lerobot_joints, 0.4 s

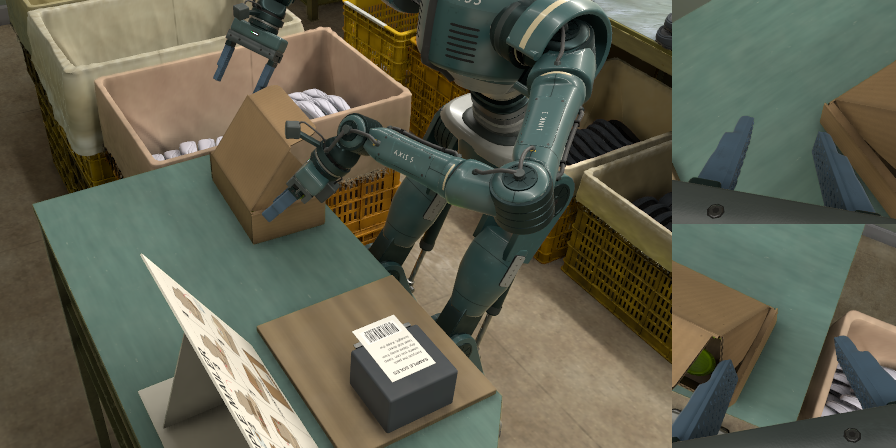R joints 91 83 -99 136 58 -57 27, 419 -271 187, 57 16 -81, 52 -83 20, 81. L joints 70 41 -88 116 36 -58 36, 500 61 126, 59 -34 -73, -69 -68 -25, 50. Torso joints 414. Base. Camera 972 1055 966, -40 -67 -62, -87 50 2
{"right_j1.pos": 90.9, "right_j2.pos": 82.7, "right_j3.pos": -99.0, "right_j4.pos": 136.3, "right_j5.pos": 58.5, "right_j6.pos": -57.0, "right_j7.pos": 26.7, "right_grip.pos": 74, "left_j1.pos": 69.5, "left_j2.pos": 40.7, "left_j3.pos": -88.1, "left_j4.pos": 115.7, "left_j5.pos": 36.0, "left_j6.pos": -58.4, "left_j7.pos": 35.6, "left_grip.pos": 45, "t1.pos": 413.6, "forward.pos": 0.0, "left.pos": 0.0, "turn_left.pos": 0.0}

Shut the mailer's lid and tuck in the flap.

{"right_j1.pos": 98.0, "right_j2.pos": 75.3, "right_j3.pos": -93.6, "right_j4.pos": 127.9, "right_j5.pos": 86.2, "right_j6.pos": -70.2, "right_j7.pos": -1.2, "right_grip.pos": 85, "left_j1.pos": 79.1, "left_j2.pos": 31.0, "left_j3.pos": -91.4, "left_j4.pos": 92.1, "left_j5.pos": 73.3, "left_j6.pos": -53.4, "left_j7.pos": -4.3, "left_grip.pos": 45, "t1.pos": 413.7, "forward.pos": 0.2, "left.pos": 0.0, "turn_left.pos": 0.0}
